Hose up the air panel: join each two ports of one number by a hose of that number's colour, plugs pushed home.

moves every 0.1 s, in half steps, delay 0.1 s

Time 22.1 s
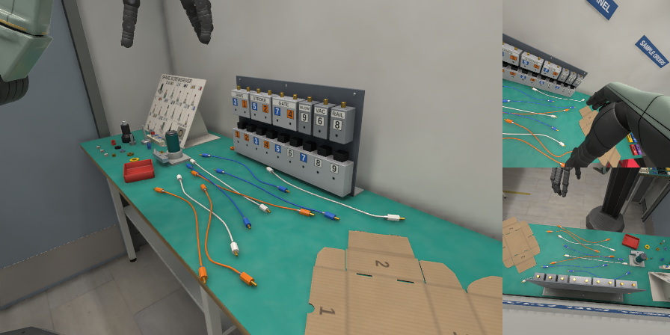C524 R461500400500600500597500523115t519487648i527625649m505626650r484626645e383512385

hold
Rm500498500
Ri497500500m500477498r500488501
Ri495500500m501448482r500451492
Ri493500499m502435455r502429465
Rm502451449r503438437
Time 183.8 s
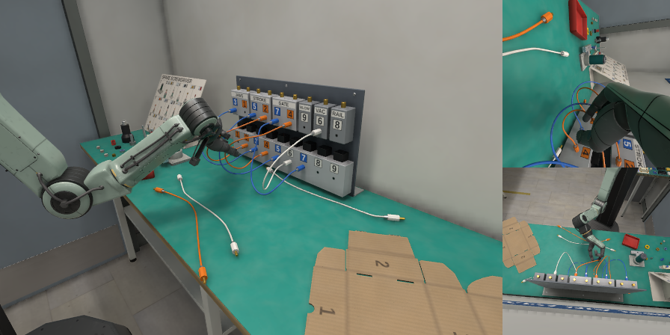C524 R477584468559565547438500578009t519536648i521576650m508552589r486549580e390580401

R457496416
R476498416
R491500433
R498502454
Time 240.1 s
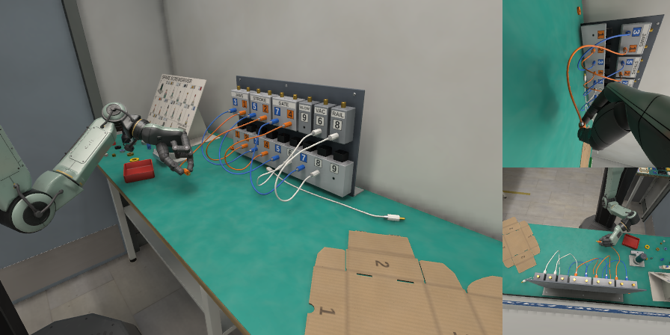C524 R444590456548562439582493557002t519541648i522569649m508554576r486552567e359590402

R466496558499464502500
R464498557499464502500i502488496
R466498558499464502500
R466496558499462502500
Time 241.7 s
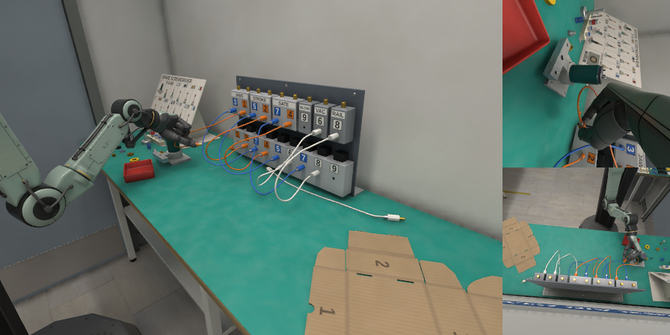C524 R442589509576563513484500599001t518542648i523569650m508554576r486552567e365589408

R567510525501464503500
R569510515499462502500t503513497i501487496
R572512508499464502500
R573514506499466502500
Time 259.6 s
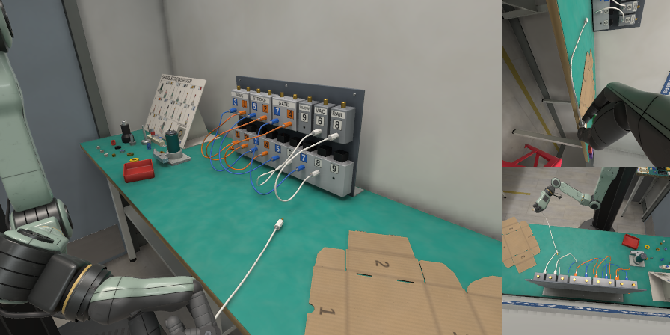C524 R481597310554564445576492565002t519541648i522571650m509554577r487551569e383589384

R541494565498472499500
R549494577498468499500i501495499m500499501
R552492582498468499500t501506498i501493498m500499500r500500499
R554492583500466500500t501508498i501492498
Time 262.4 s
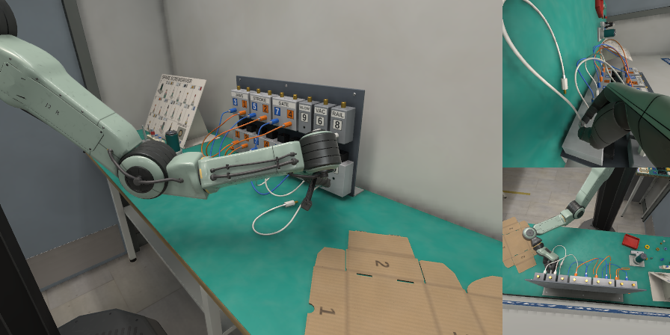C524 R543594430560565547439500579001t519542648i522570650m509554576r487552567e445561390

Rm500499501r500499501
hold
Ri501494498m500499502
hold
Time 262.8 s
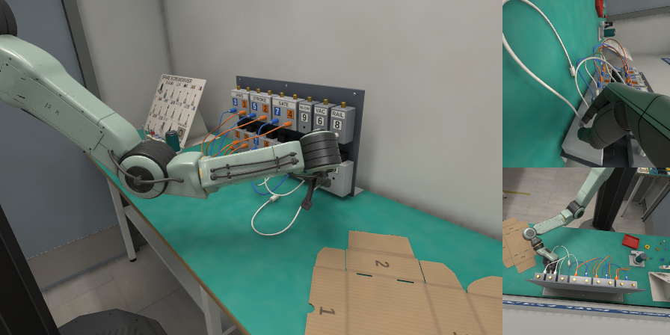C524 R543594430560565547439500579002t519541648i521570650m509553576r487551568e445561390

hold
hold
hold
R502500505500502500500t501508498i501493498r500500501
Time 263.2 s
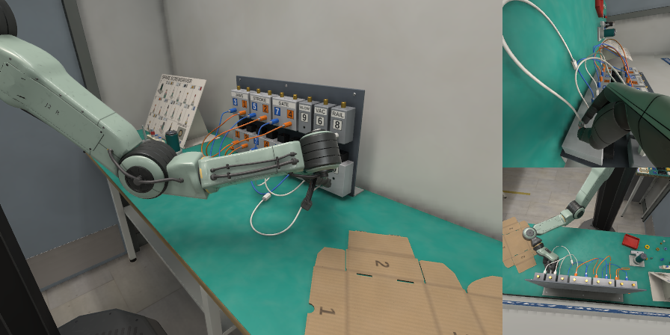C524 R543594430560565547439500579001t519541648i522570650m509553577r487551568e445561390

R507500509500506500500t501509498i501491498r499500500
R509500510500506500500m500501499r500500499
R510498508499506502500
R508498507r500501499
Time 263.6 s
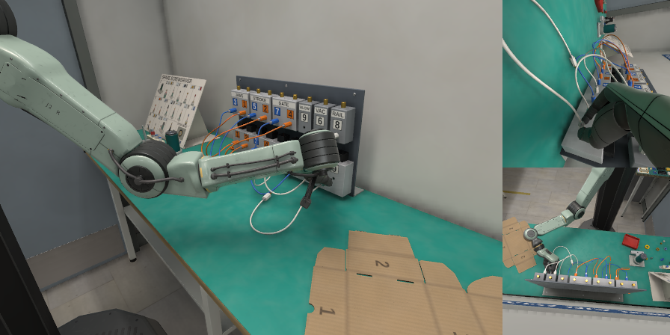C524 R544594432562565544442500581001t518541648i521569650m509554577r486551568e445562391

R507498505t501508498i501493498
R507500505t502506498i501494498r500500501
R505500504t502505499i501495499m500499502r500499502
R503500503i501496499m499499503r500499503
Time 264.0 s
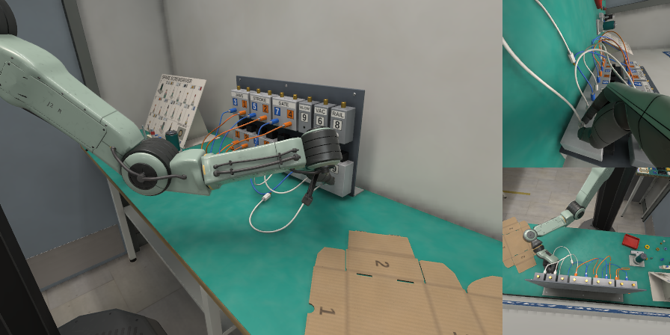C524 R546594433562565544442500582002t519541648i522570650m509554577r486551568e446560391

R505500504t501506499i501494498m499499504r500499503
R506500506t501511497i501489496
R508500507t502518495i503483494m500500501
R510500508t503524491i504478491m500501498r500500498
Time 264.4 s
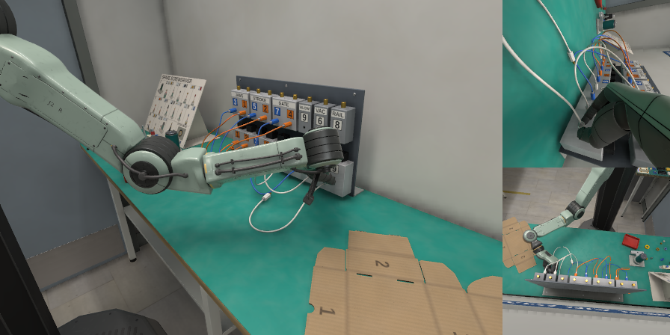C524 R547594434562565544442500582000t519541649i522569650m508553580r486550571e447560392

R513500511t503527489i505475489m500501497r500501497
R514500514t503530488i504471487
R514500514t504532486i506468484m500500498r500501498
R516500514t504533486i507467484m500500498
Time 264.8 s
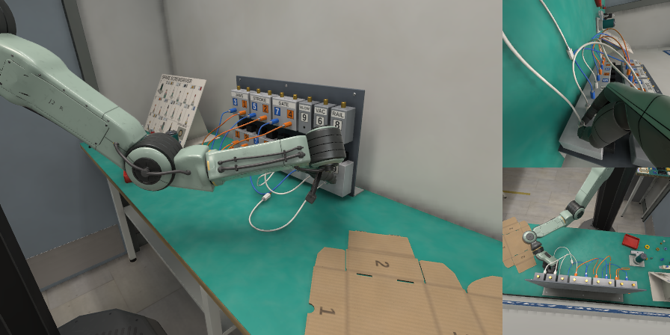C524 R548594435561566544442500582000t520543648i522569650m508554578r486551568e448558392

R518502515
R516502514t504534485
R515502512
R515502512
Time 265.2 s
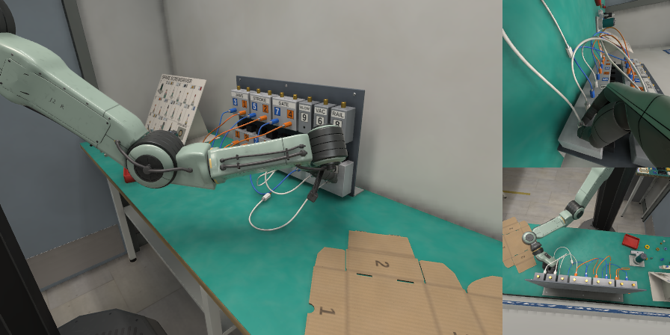C524 R549594435561566544442500582000t520543648i522568650m508554576r486552568e449557392

hold
hold
R508502507
R500500500
R497500497
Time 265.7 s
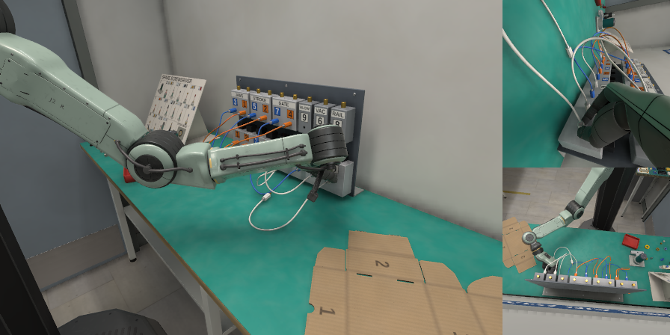C524 R549594435561566544442500582000t520543648i522568650m508554576r486552568e449557392

R495500496t503526490i505475489
Rt501509497i501491497
R497500497t501500500i500500499
Rt501499500i500501500
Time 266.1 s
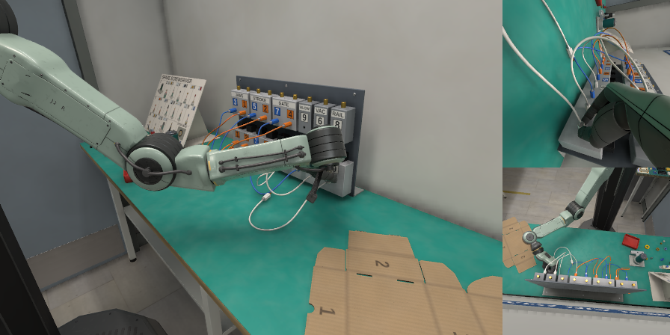C524 R548594435562565544442500582000t519542648i522569650m508554576r486552568e448558392

R497500497t501499500
Rt501499500
Rt501497500i500501500
R499500502t501495500i500505499m500499503r500499503
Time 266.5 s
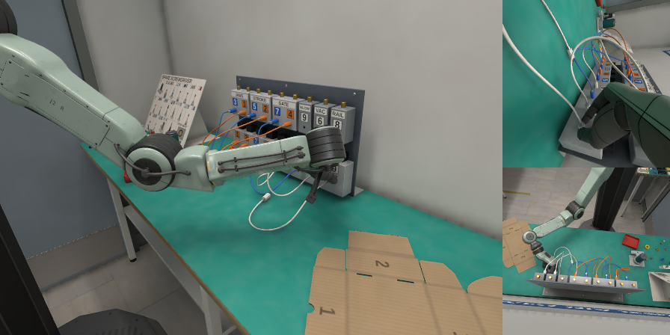C524 R548594434562565544442500582003t519541649i521571650m508554576r486552568e448559392

Rt500496500i499506499m500500505r500499506
Rm500499509r500499506
R498496499i499502500m500499508r500499507
R492486493i500500501m500501505r500499506
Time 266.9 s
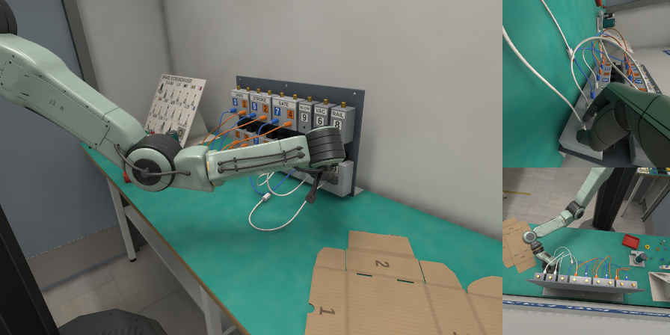C524 R548594435562565544442500582010t520536649i521577649m508553581r486550573e448559392

R483476481m500500503r500498505
R473470461500502500500m500500503
R467468437501504498500i500499500m500499504
R464478422500506500500m500500502r500500501
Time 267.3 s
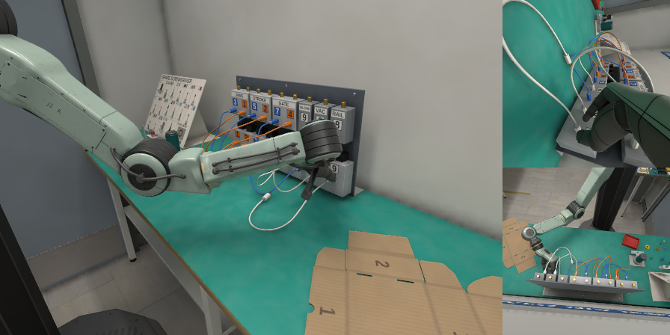C524 R543588428563565543443500582010t519536649i521577650m508552588r486548579e443563388

R462486415500508500500m500500501
R458492415500510500500
R451494417502510501500
R439492419503508499500
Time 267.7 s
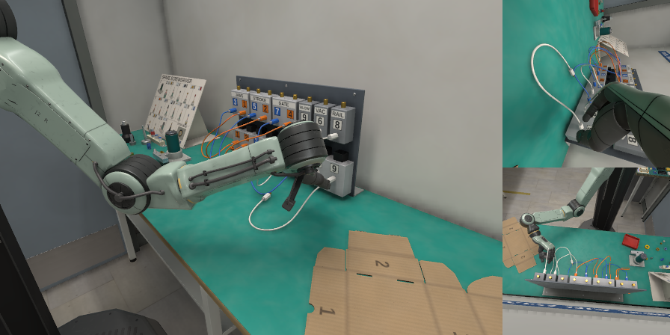C524 R536586412565566538449501586009t519536649i521577650m508552589r486548580e437567383

R436496424500508500500
R438498436500508500500
R442500448500508500500
R456500461500506500500
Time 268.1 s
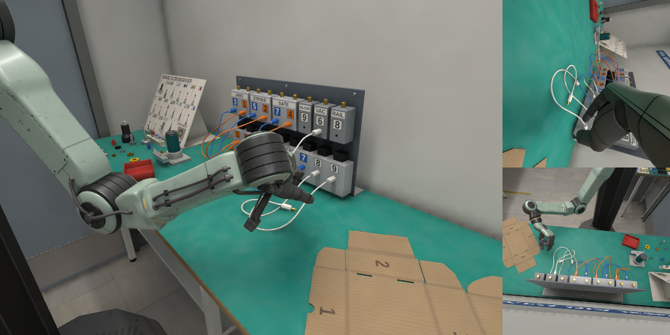C524 R523584395568565534455500589009t519536649i521577650m508552589r486548580e426574378

R471498475502504501500
R486500486
R497502497499500502500
hold
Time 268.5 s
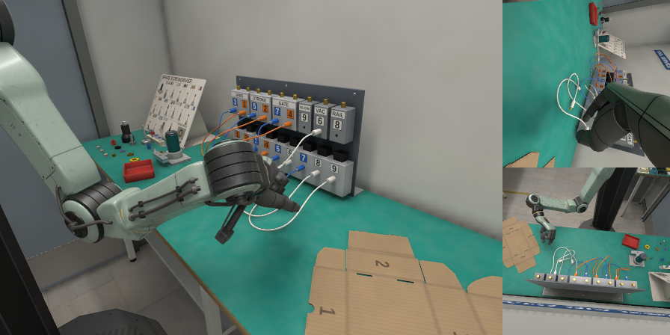C524 R515584389569565533458500591009t519536649i521577650m508552589r486548580e420577376

hold
R495504509500506500500t500498500i500501500
R487510519502514501500t500497500i499503500
R478518533503522499500
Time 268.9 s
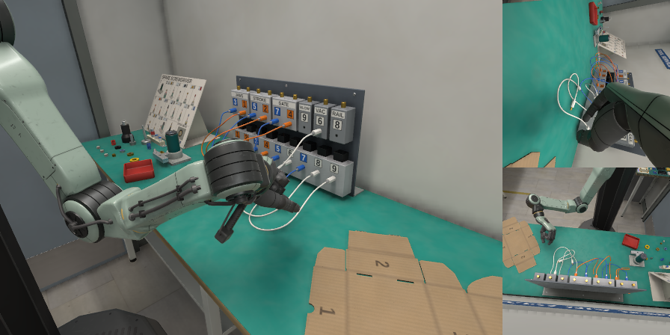C524 R515585390569565531459500591010t519536649i521577650m508552589r486548580e419578377

R473522541503530499500
R469524546503534499500i500501500
R468524548504534499500
R473526552504536499500
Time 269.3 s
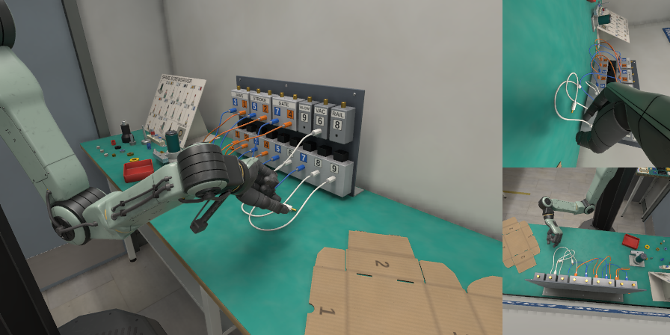C524 R510589397574565517479498598013t519533649i520579650m508552589r486548580e404585385

R483526555505536498500
R495524557505536498500
R505524559503536499500
R519520555503536499500
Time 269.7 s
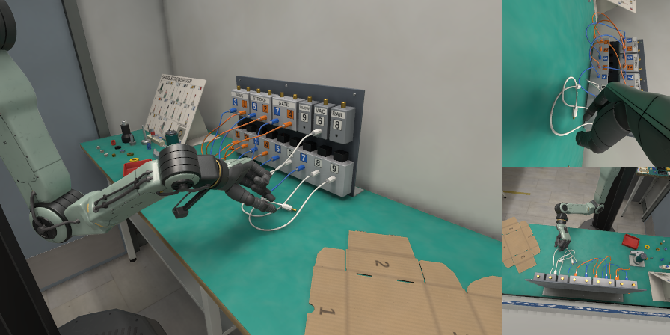C524 R506595410576564495511495599013t519533649i520579650m508552589r486548580e383590395

R531516551505534498500
R538512547505532498500
R540508542503530499500
R537504534503520499500
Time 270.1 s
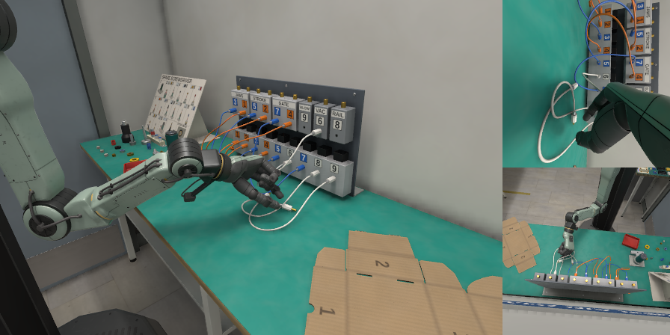C524 R513599420573564477536492593013t519533649i520579650m508552589r486548580e383590398

R529504525501510498500
R516502514
hold
R502500501
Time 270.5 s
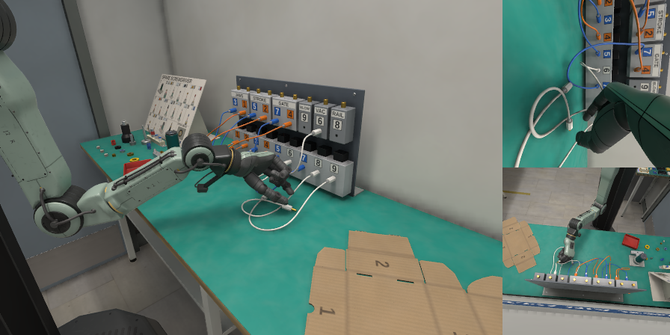C524 R518599424572564472543491590013t519533649i520579650m508552589r486548580e386590399

hold
R503502499t500502500i500497500
R506516496t500505500i500494500
R511528493
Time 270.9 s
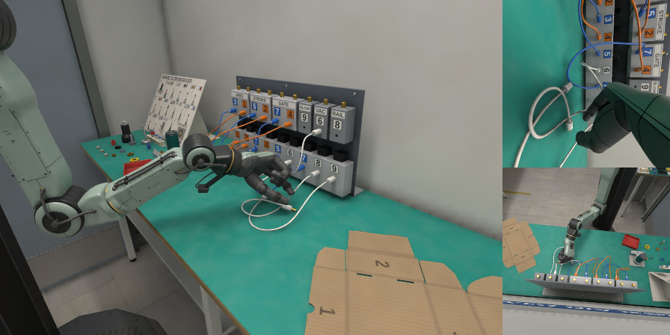C524 R519601424572564472543491590011t519535649i520577650m508552589r486548580e387590399

R510530495t500504500
R503526499t500501500i500496499
R493518502t500506499i501492498m500500498r500500498
R487510506t500501500i500499500m500500501r501500500
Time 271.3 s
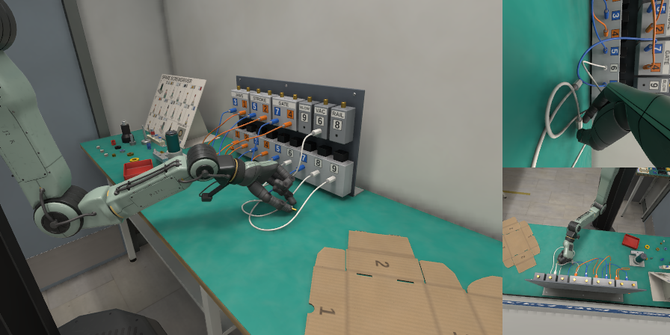C524 R519606423572564472543491590004t519539648i521571650m508552589r486548580e386590398

R487506508t500503499i500497499m499500500r500500499
R487506506t500499501i499504501m500500501r500500501
R492504504
Ri500504501
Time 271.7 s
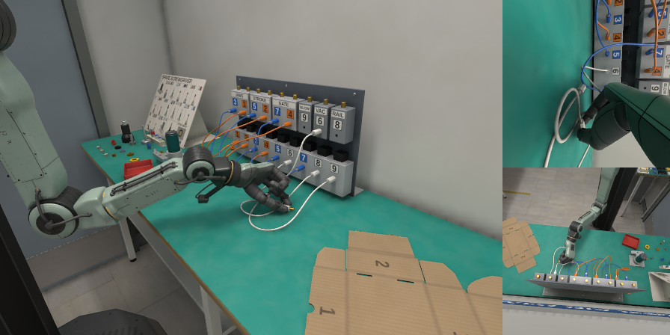C524 R517607425572564472543491590004t519539649i521572650m508552589r486548579e383590398

Rt501500500i500502500
Rt501503500i500498500
Rt501507500i501494500
hold
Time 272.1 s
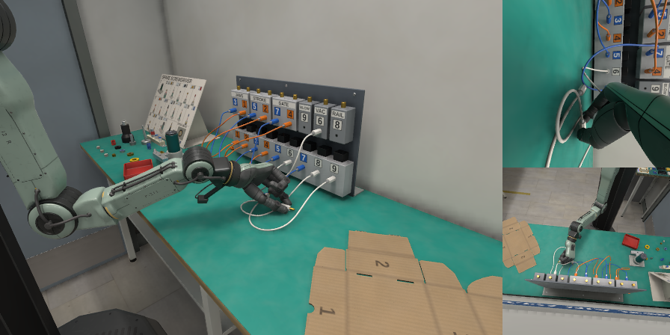C524 R517607425572564472543491590002t519541649i521572651m508552589r486548580e383590398

Rt501503499i501497499
Rt501510497i501490497m500500499r500500499
Rt502516495i502484495m500500496r500500496
R500498500t502519494i502482494
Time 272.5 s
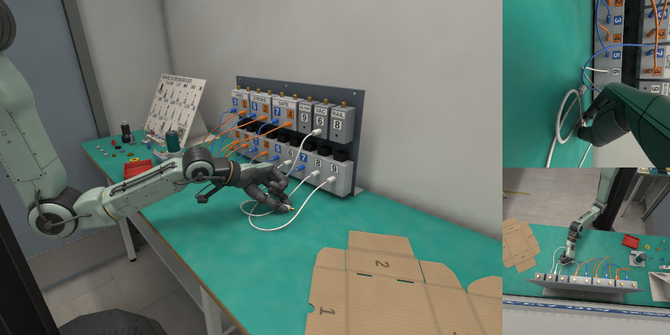C524 R517607425572564472543491590000t519542649i521571651m508552589r486548579e383590398

R499486497i503482494m500500496r500500496
R496470488m500500496r500500497
R489464460500494500500m500500496r500500497
R481464434500486500500m500500496r500501497
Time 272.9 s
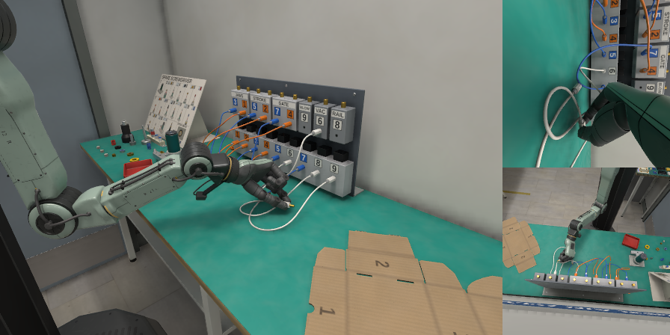C524 R516603423572564473542491590000t518543649i521570651m508553583r486549574e383590398

R477468420497476501500m500500496r500501497
R481466421497470501500
R493452436498466499500m500500497r500501497
R502434452496466501500m500501497r500501497
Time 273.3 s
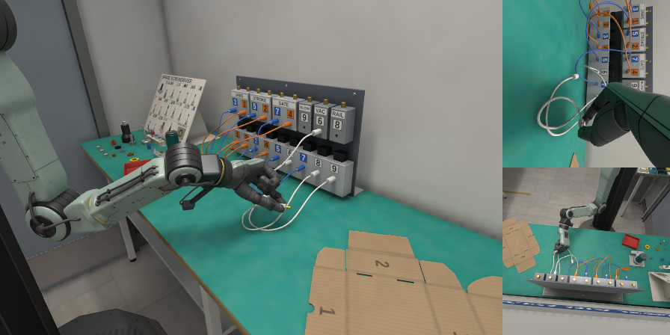C524 R512594406577563489520492598000t518543649i521570651m508553579r486550571e387590395

R512424472496466501500
R520420490497464501500m500501498r500501498
R527420503497464501500
R532422511496466501500
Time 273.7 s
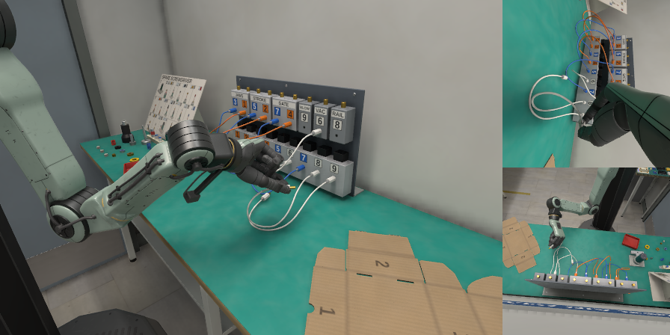C524 R514579403577563506497494600000t518543649i521570651m508554576r486551568e401586389

R536430523496466501500
R541438534497464501500
R548454544497464501500
R553470555497464501500
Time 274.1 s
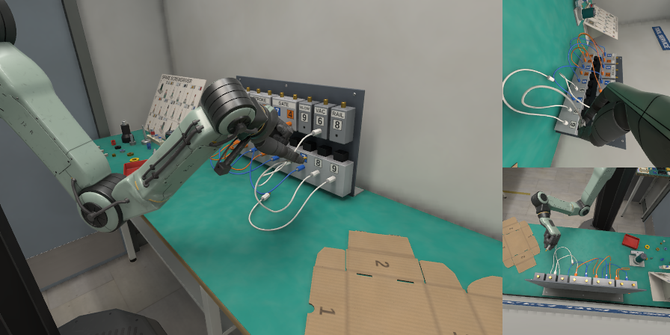C524 R524563411572564527467497595000t518543649i521570651m508554576r486551567e428574384

R556482558497466501500
R558490557496466499500
R557498554498470499500
R557506548498474499500
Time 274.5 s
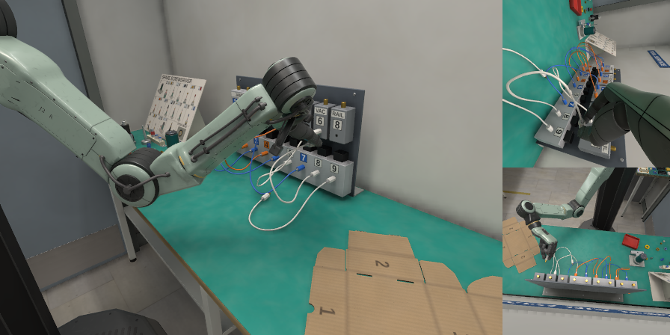C524 R535561423564565541446499584000t518543649i521570651m508554576r486551567e441564386

R547508536498484499500
R531504526
R515502512
hold
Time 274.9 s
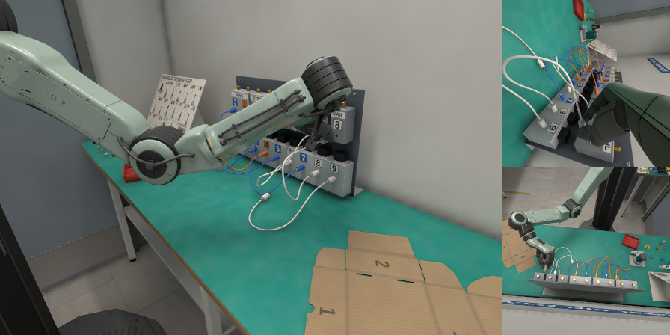C524 R544562431559565547438500579000t518543649i521570651m508554576r486551567e452554389

hold
hold
hold
hold
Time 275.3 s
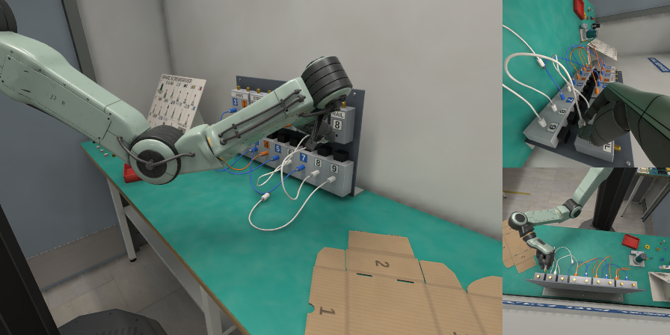C524 R544563431560565547439500579000t518543649i521570651m508554576r486551567e452554389

hold
R505500504501498498500
R510500508501496498500
R512500508503496499500
R512500508503496499500
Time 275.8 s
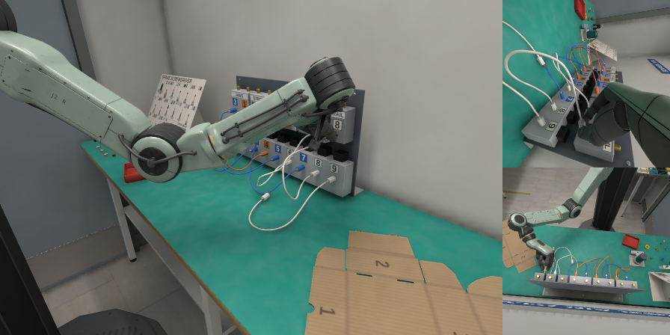C524 R545563432559564548437500578000t518543649i521570651m508554576r486551567e453553390

R510498508501496498500
R507498505
R505500504
R503500503
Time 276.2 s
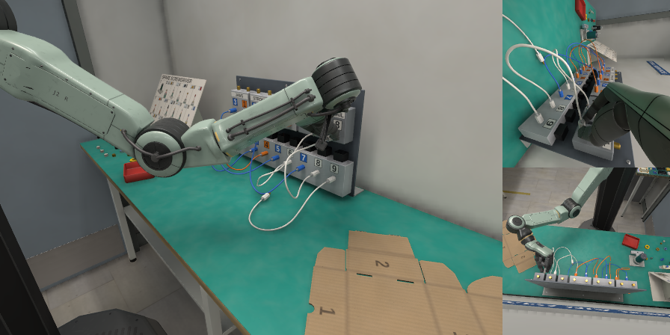C524 R547562433559563550435500576000t518543649i521570651m508554576r486551567e455550390

R503500503
R503500503
R503498503
hold
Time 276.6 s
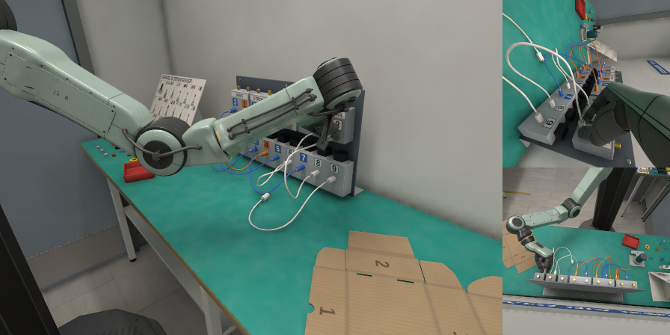C524 R548562434559563550435500576000t518543649i521570651m508554576r486551567e455549390

hold
hold
R505500504t504526491i505474490m500500501r500500501
R508502507t505537484i507464483
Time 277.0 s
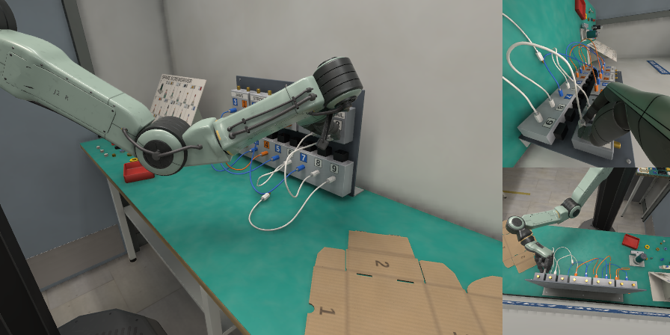C524 R548562434559563550435500576000t519543649i523570651m508554576r486551568e456549390

R511502510t505538483i506464482
R512502513i503464482m500500499
R514502514t507538483r500501499
R516500516t507537483
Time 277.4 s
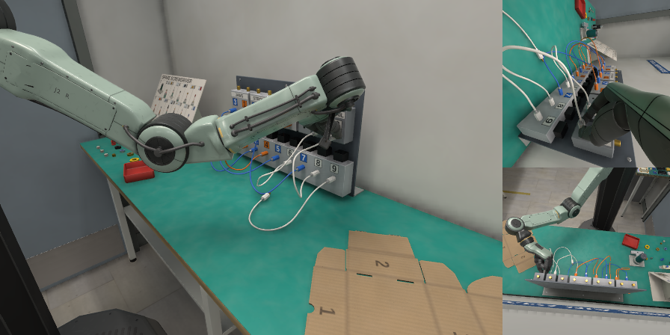C524 R549562435559564550435500576000t517544649i522569651m508554576r486551568e456548391

R517502517
R519502517
R521502518
R519504517
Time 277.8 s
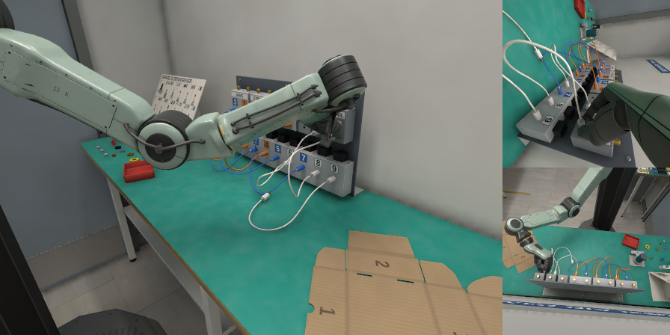C524 R550562435559564550435500576000t521544649i523570651m508554576r486552567e457547391

R519506517
hold
hold
R516508514504500495500
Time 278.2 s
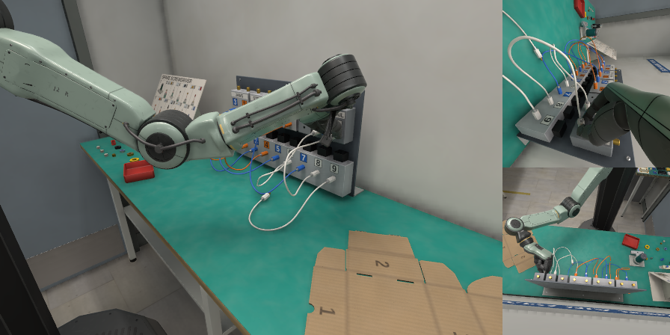C524 R550562436559564550436500577000t522544649i523570651m508554576r486552567e457547391

R515510512505498493500
R517510512505496493500
R518510515506496494500
R522510516
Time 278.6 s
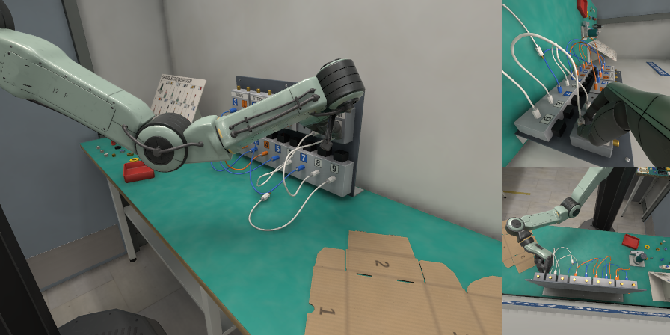C524 R550562436560560552435500576000t522544649i523570651m508554576r486552567e456548391

R523508519501500498500
hold
hold
hold
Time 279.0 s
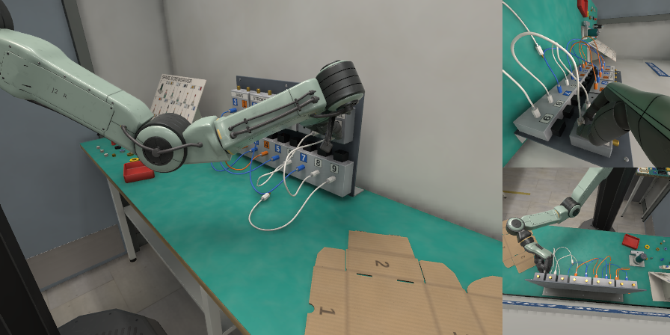C524 R550562436561560552435500576000t523545649i522570651m508554576r486552567e456548391

hold
R520510516503496499500
R521510514503494497500
R521510514501494496500
R524510517501496496500
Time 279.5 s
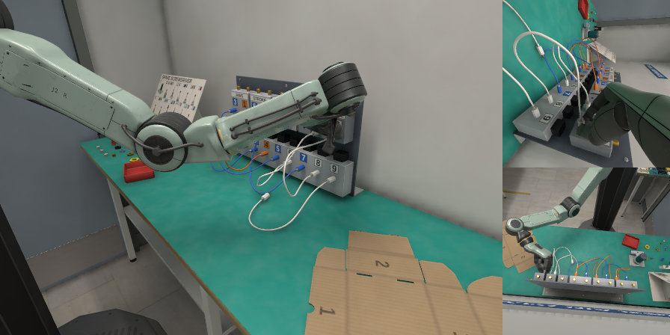C524 R550562435560559555433500574000t522545649i522570651m508554576r486552567e457547390

R525510519
R528510523
hold
hold
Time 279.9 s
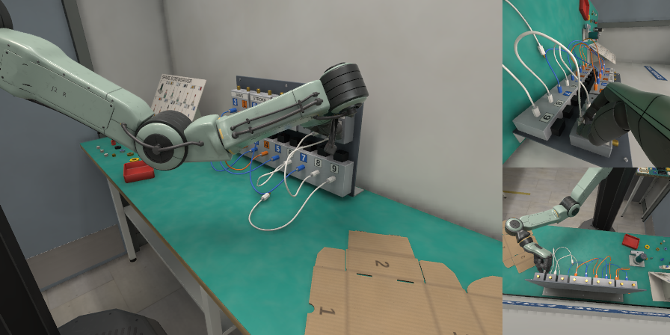C524 R550562435560558555432500574000t523546648i522571651m508554576r486552567e457547390

hold
R525512519
R523512519503496499500
R525512519
R527512520
R528510523501498498500
